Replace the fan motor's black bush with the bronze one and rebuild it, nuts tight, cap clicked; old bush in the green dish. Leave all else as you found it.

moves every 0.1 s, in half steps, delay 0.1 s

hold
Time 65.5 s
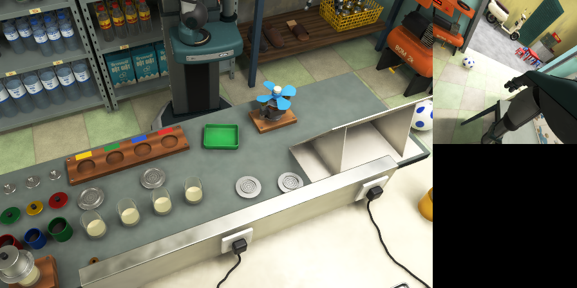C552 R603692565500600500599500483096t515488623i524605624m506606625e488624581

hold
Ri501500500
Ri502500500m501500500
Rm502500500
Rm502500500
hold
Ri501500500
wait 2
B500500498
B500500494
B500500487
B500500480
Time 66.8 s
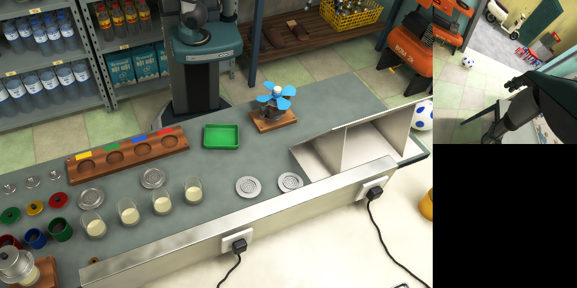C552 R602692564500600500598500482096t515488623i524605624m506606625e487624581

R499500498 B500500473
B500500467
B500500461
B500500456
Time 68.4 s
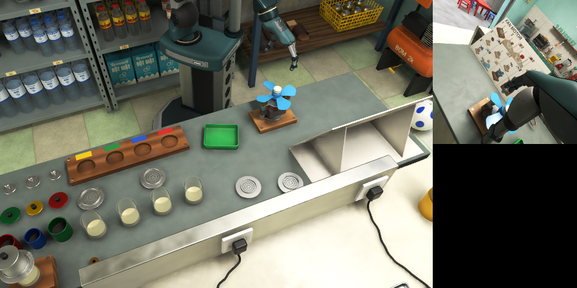C552 R551692489500600500564500423096t515488623i524605624m506606625e475624577

B500500413
B500500414
B500500414
B500500415
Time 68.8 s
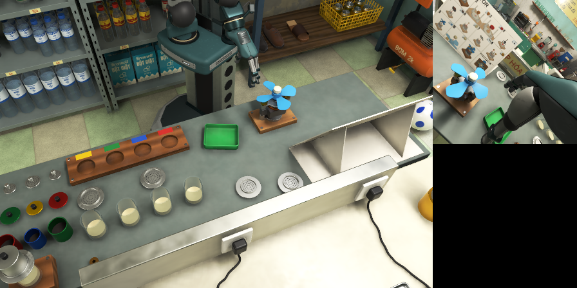C552 R520692474500600500542500409096t515488623i524605624m506606625e469624577

B500500417
B500500419
B500500422
R500500500 B500500425
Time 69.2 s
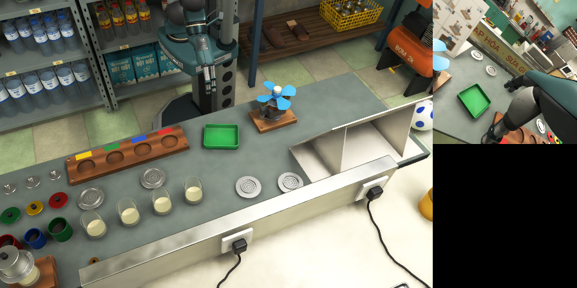C552 R489692466500600500519500402096t515488623i524605624m506606625e464624579

B500500428
B500500432
B500500437
B500500442
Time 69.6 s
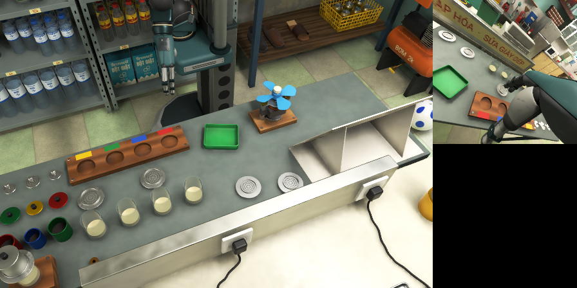C552 R461692466500600500498500400096t515488623i524605624m506606625e461624582

B500500446
R500500500 B500500452
B500500458
B500500464
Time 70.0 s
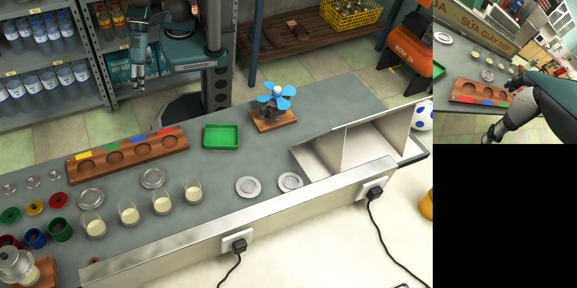C552 R443692469500600500484500401096t515488623i524605624m506606625e459624584

R501500502 B500500470
B500500476
B500500482
R502500499 B500500489
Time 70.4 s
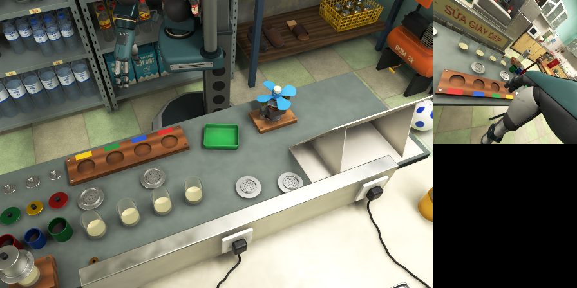C552 R430692473500600500474500403096t515488623i524605624m506606625e457624586

B499500496
B491500500
B477500501
B462500500
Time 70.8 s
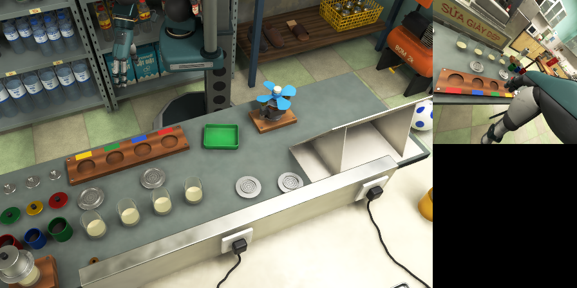C552 R431692474500600500473500404096t515488623i524605624m506606625e459624587

B451500500
B447500500
B449500500
B457500500
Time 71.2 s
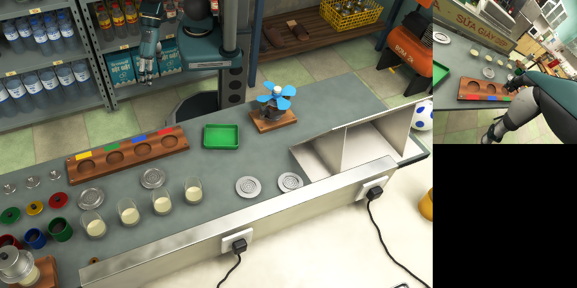C552 R452692476500600500473500404096t515488623i524605624m506606625e477624588

B471500500
B487500501
B498500505
B501500513
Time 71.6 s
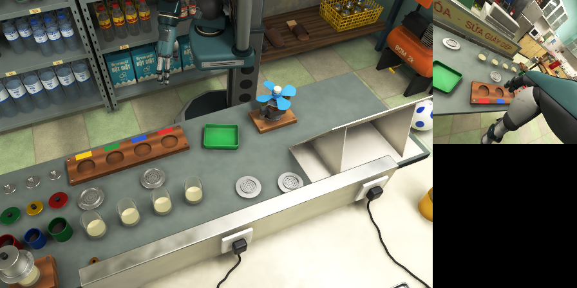C552 R463692477500600500473500404096t515488623i524605624m506606625e491624590

B501500523
B500500533
R500500500 B500500541
B500500549
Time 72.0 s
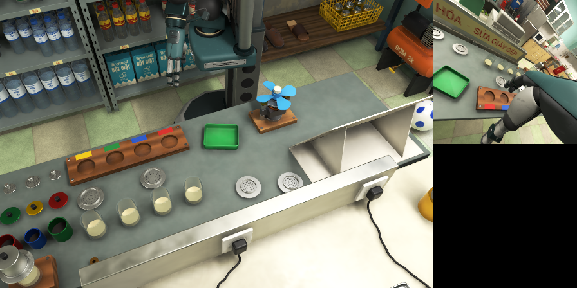C552 R472692474500600500480500402096t515488623i524605624m506606625e491624589

R502500499 B500500557
B500500564
B500500569
B500500574
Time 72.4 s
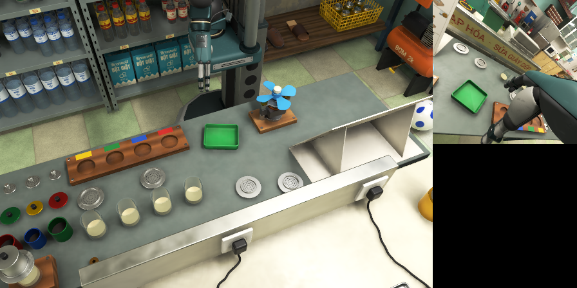C552 R495692469500600500498500400096t515488623i524605624m506606625e493624586

B500500578
R503498501 B500500581
B500500582
B500500582
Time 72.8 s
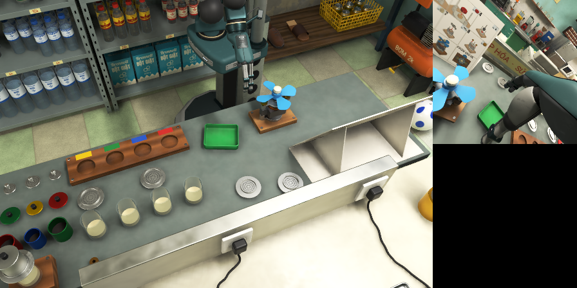C552 R526692470500600500521500402096t515488623i524605624m506606625e497624583

R500500500 B500500581
B500500580
B500500577
B500500572
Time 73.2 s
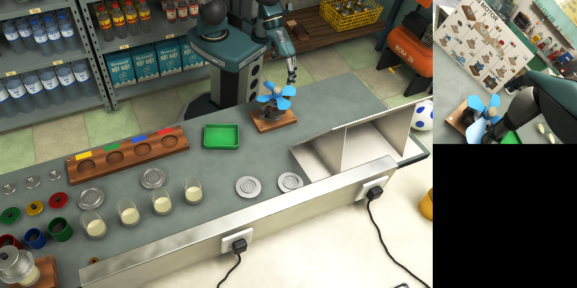C552 R557692478500600500544500410096t515488623i524605624m506606625e502624581

B500500567
B500500561
R498500501 B500500554
B500500546
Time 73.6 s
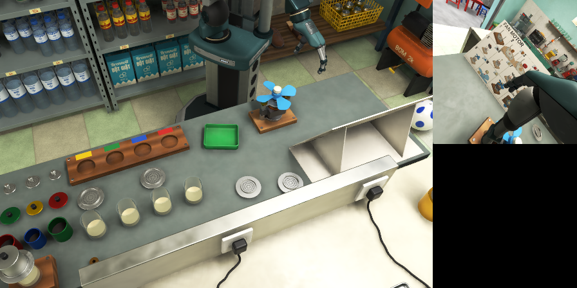C552 R580692490500600500561500420096t515488623i524605624m506606625e506624580

B500500538
R500500500 B500500529
B500500520
R499500498 B500500510
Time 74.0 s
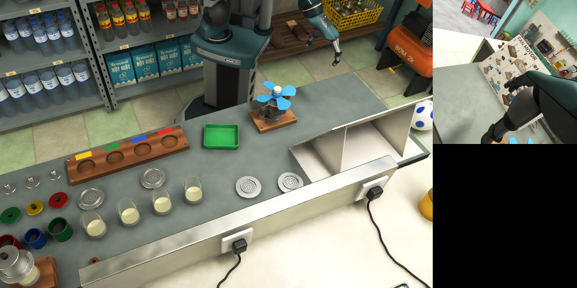C552 R591692498500600500569500427096t515488623i524605624m506606625e508624580

hold
hold
R497500499t500501500i500499500m500499500 B500500500
R486500486500504500500t500511501i500485501m500488500
R473498470500510500500t500513501i500485501
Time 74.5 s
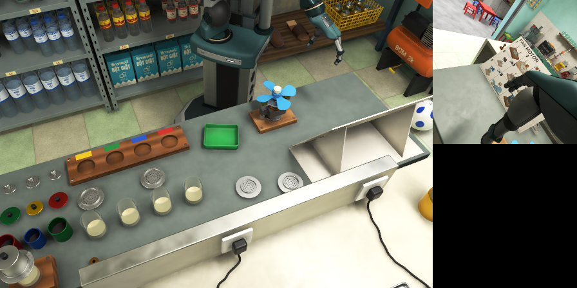C552 R592692498500600500569500428096t515488623i524605624m506606625e509624580

R456498456500514500500t500514501i500487500m500488500
R440498443500518500500t500513500i500489500m500488500
R429498438500520500500t500513500i500488500m500488500
R425498440500522500500t500512500i500488500m500488500
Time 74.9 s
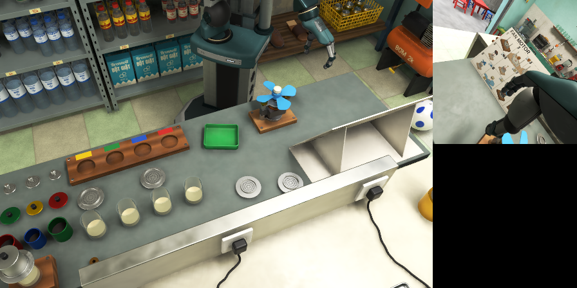C552 R583692490500600500562500421069t515505625i524587625m506590625e508625579

R423498443500522500500t500511500i500495500m500488500
R419498445498520501500t500503500i500495500m500495500
R416500448498520501500t500502500m500495500
R417500452500520500500t500503500i500497500
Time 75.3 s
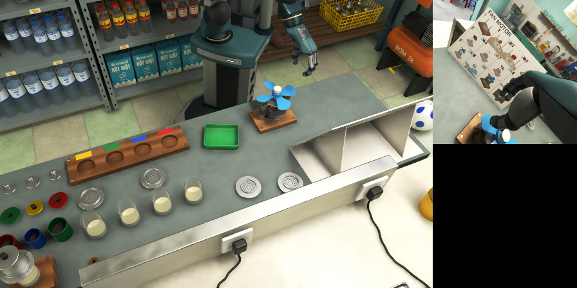C552 R568691478500600500549500413044t515518625i524576625m506576625e507625577

R431498464501516502500t500511498i499495499m500494498
R448498474501512502500t500502500i500499500m500499500
R470500484t500499500
R486500493498502501500
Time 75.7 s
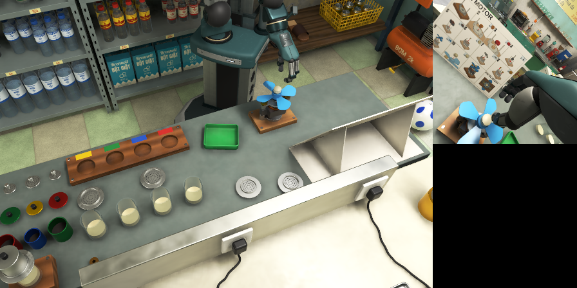C552 R554691470500600501538500407033t515524624i523571625m506572624e506625576

Ri500501500
hold
hold
hold
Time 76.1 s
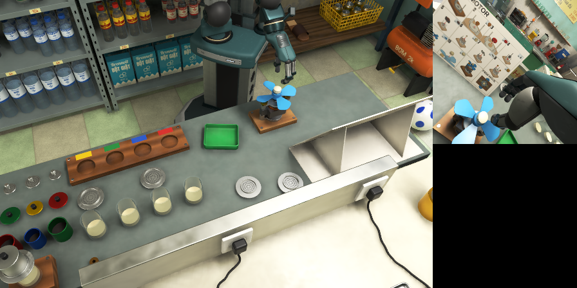C552 R553691470500600500537500407038t515520624i524573625m506573625e506625576

R500492500
R501490502
R498512505
R497542508
R496560510
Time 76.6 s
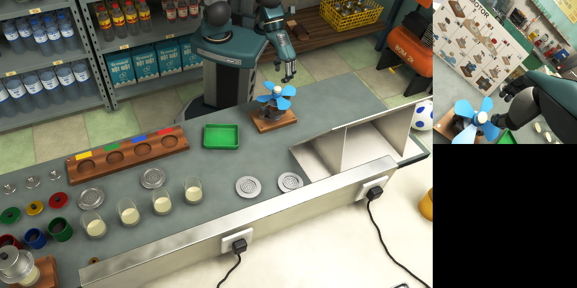C552 R552691470500600500537500407038t515520624i524573625m506573625e506625577

R496566512
R497564508
R499556503
R500534500
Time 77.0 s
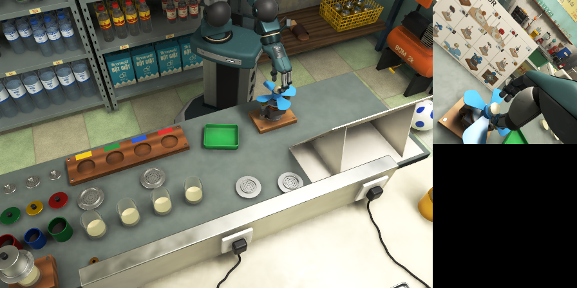C552 R552704472500600500537500407038t515520624i524573625m506573625e506625576

hold
hold
Rt500505500i500495500m500495500
R500500500
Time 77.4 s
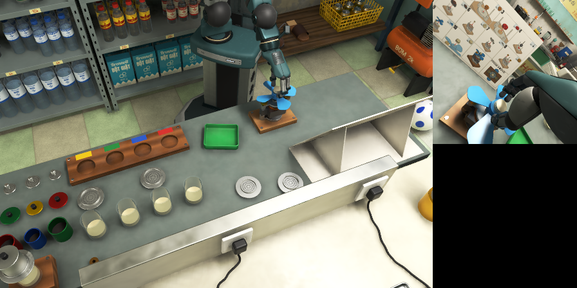C552 R552709472500600500537500407038t515520624i524573625m506573625e507625574

Ri500495500m500495500
Rt500504500i500495500m500495500
Ri500495500m500495500
R500500500t500504500i500495500m500495500
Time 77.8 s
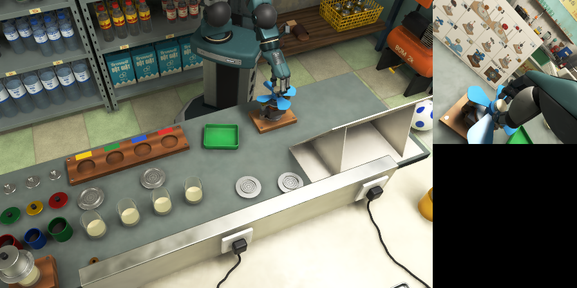C552 R552709472500600500537500407025t515526624i524566625m506566626e507625574

Rt500504500i500495500m500495500
Rt500499500i500499500m500499500
Rt501514496i499494498m500494497
Rt503528490i498487495m500488494
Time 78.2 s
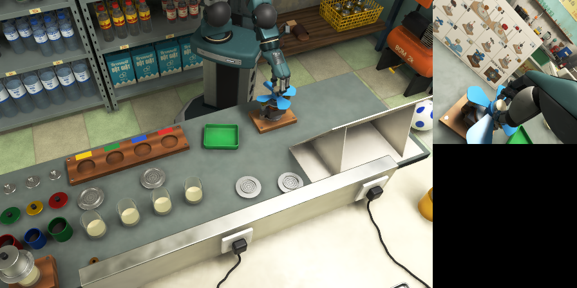C552 R552709472500600500537500407021t515527625i524563626m506563626e507625574

Rt504537483i497482493m499483491
Rt504535484i497482493m499484492
Rt503529488i497484494m499486494
Rt503524491i498486495m500489495
hold
